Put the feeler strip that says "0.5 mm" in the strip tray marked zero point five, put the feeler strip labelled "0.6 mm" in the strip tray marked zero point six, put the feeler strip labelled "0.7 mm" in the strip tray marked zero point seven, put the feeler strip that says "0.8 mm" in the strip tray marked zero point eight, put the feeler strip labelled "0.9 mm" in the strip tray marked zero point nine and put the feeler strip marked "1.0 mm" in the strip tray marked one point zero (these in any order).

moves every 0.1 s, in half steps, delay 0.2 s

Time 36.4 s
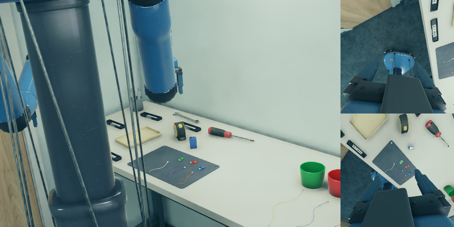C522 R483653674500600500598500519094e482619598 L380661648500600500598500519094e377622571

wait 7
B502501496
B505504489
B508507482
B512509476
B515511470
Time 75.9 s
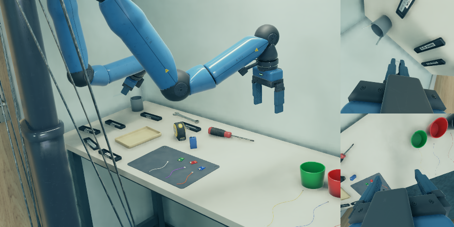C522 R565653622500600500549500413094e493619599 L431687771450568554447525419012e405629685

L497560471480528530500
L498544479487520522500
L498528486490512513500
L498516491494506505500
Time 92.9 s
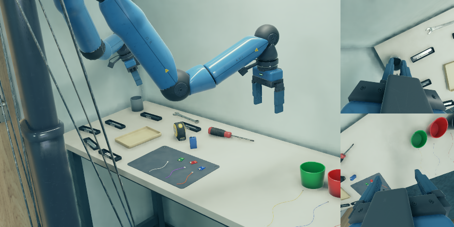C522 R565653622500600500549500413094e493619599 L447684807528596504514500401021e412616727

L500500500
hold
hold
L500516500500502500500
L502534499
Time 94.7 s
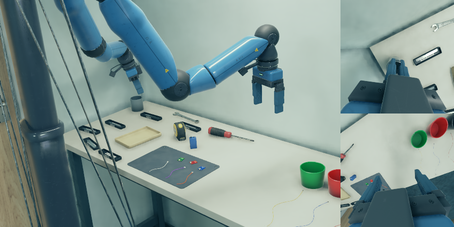C522 R565653622500600500549500413094e493619599 L447694806528596504513500401012e413614730

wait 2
L500476500
L500448500
L500422500
L502406499
L502404493502492493500
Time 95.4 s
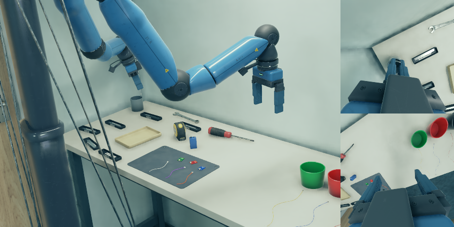C522 R565653622500600500549500413094e493619599 L447681807528596504514501401012e412616727

L501414483506482485500
L500448456511470475500
L496482427514460467500
L493502411513460466500
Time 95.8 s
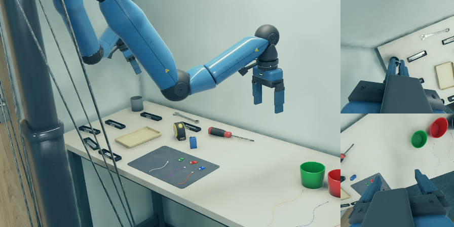C522 R565653623500600500549500413094e493619599 L447667802536592513527503404012e409622717

L492508410511464470500
L492514423508470475500
L493516438506476482500
L495514457503484487500
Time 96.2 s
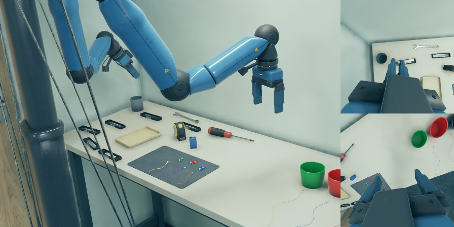C522 R565653622500600500549500413094e493619599 L446669782550580534554502416012e402629687

L497512471501488492500
L497508484
hold
hold
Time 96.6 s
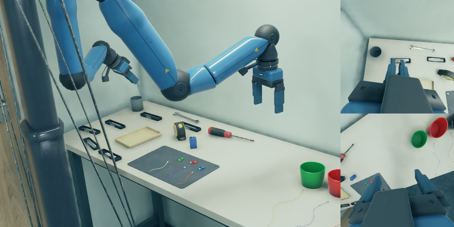C522 R565653622500600500549500413094e493619599 L445671777551577538560500420012e400629675

hold
B499497500
B498489500
B496478500
B495468500
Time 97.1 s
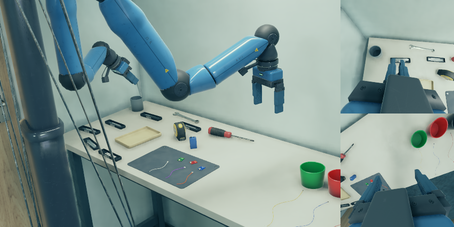C522 R565653622500600500549500413094e494619598 L445671776551577538560500420012e400629674

B493460499
B492455499
B491453500
B492455500
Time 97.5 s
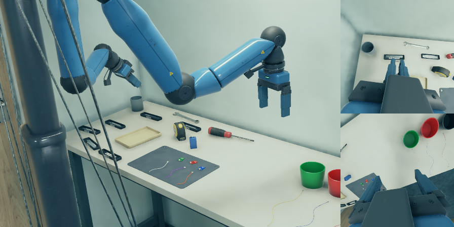C522 R570653607500600500548500413094e499619582 L451671762551577538560500420012e406629658

B493460500
B495467500
B496476500
B498487500
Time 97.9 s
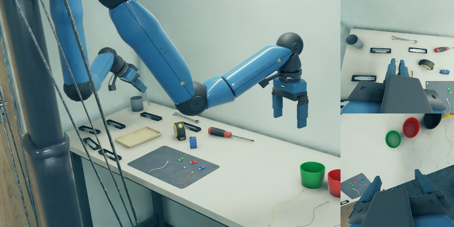C522 R577653588500600500549500413094e505619564 L457670742551577539560500420012e412629641

hold
hold
hold
hold
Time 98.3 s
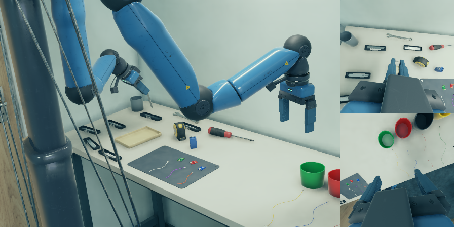C522 R579654583500600500548500413094e506619561 L459671738551577539560500420012e413629637

hold
hold
hold
hold
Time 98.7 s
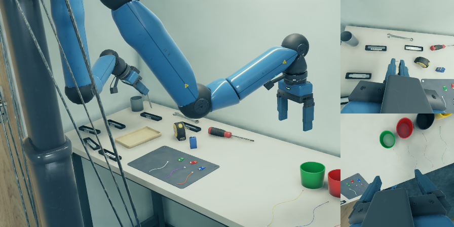C522 R579653584500600500549500413094e506619561 L459671738551577538560500420012e413629638

hold
hold
L497496490502508512500
L494490474503516526500
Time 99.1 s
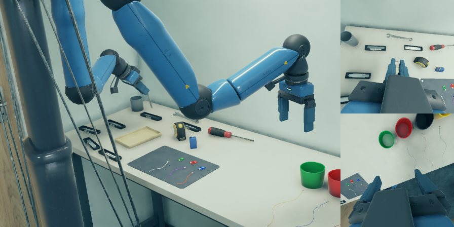C522 R579653584500600500549500413094e506619561 L459671738551577538560500420012e413629637

L491490458502522540500
L487492451503526550500
L485500448504528557500
L481506446501528560500
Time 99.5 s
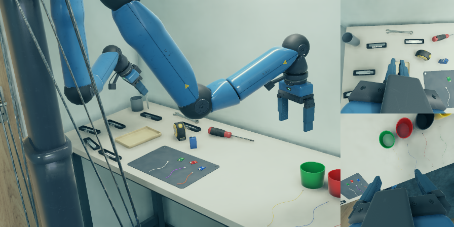C522 R579653584500600500548500413094e506619561 L457669731533588534544517412012e412629636

L479510444499530561500
L478514446497530562500
L475518445500528562500
L474520444500530562500
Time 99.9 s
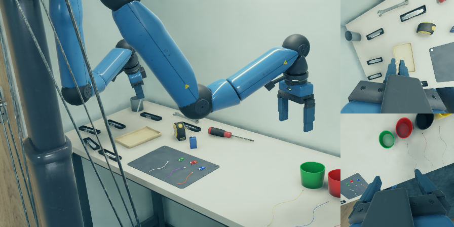C522 R579653584500600500549500413094e506619561 L453671720502595530517530406012e409629636

L472522442499530561500
L470528442501532560500
L464542439502536558500
L459554435499540555500
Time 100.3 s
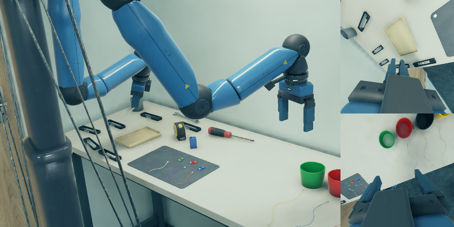C522 R579653584500600500549500413094e506619561 L446676706462585536476528407012e405629636

L458564438497542547500
L461570441495540538500
L467566452492534528500
L475556464493528519500
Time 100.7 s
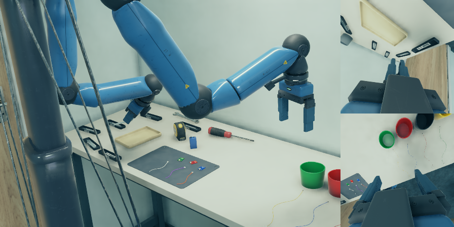C522 R579653584500600500549500413094e506619561 L439688694447569548444514418012e397628637

L481540474492520512500
L489526483495512507500
L492514491497506503500
L496506495498504501500
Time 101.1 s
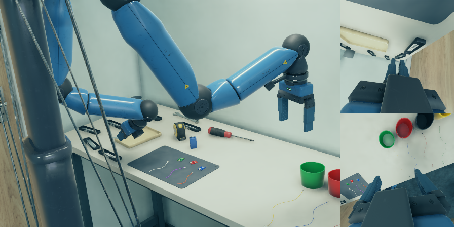C522 R579653584500600500549500413094e506619561 L434699686448565556428501430012e393627639

L499502498
hold
hold
L488504489
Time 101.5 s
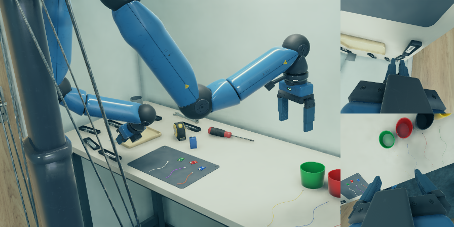C522 R579653584500600500549500413094e506619561 L433700686448564556426500432012e393627639

L476508478
L469516476
L469524476
L476530481
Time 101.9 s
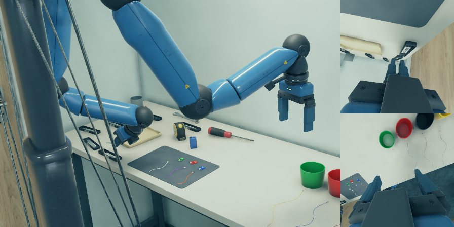C522 R579653584500600500549500413094e506619561 L429702682448564557426500432012e390626640

L488528489
L496524495498500501500
L500516497
L499508498
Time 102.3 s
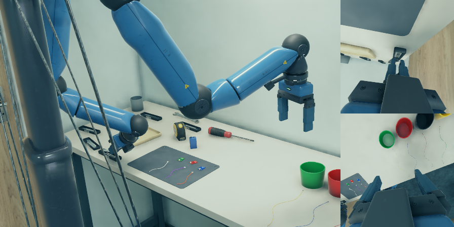C522 R579653584500600500549500413094e506619561 L425708679448564556426500432012e390626641

hold
hold
hold
L500498500500500500514
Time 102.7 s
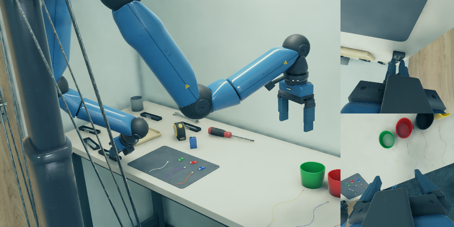C522 R579653584500600500549500413094e506619561 L425709679448564556426500432012e390626642

L500500500500500500509
L500500500
hold
hold
hold
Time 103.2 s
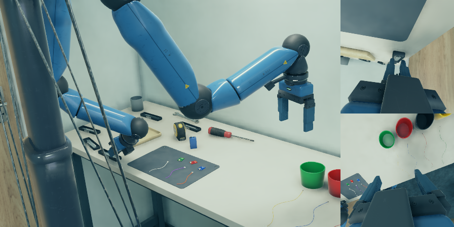C522 R579653584500600500549500413094e506619561 L425709679448564556426500432024e390626642

hold
hold
L508478494499498498500
L515456487496494495500
L529442481488482486500
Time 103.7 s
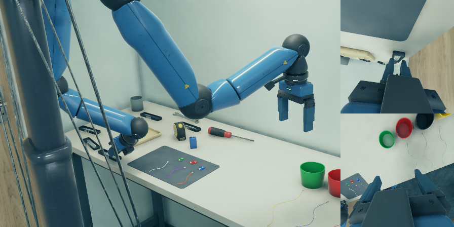C522 R579653584500600500549500413094e506619561 L425709679448564556426500432021e389626642

L544438478479470476540
L554444481476468471540
L560460484477470470540
L555482488480474473540
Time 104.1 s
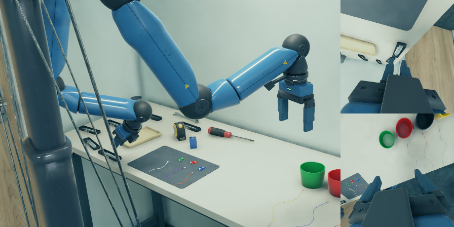C522 R578653584500600500549500413094e506619561 L435695674451579537440501420021e388625638

L546500493484478477540
L533510496489484483540
L523512496493490488533
hold
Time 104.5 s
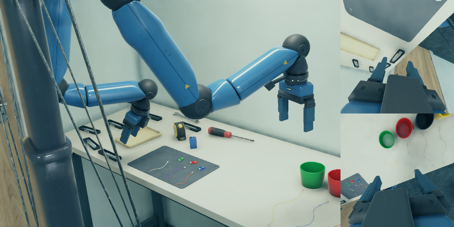C522 R579653584500600500549500413094e506619561 L444693672461590520454500411061e393627636

L503502497
L500500500499500498500
hold
L499500498500500500500
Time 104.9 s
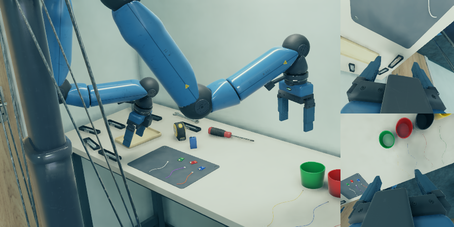C522 R579653584500600500549500413094e506619561 L447695672464592517456499410094e394627636

hold
hold
L498498501
hold
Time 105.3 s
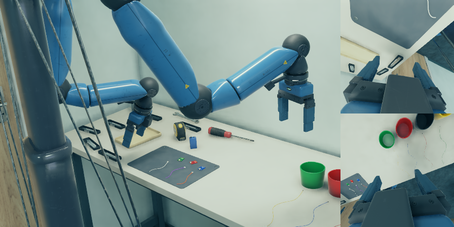C522 R579653584500600500549500413094e506619561 L447695672464592516456499410094e393627636

hold
hold
hold
hold
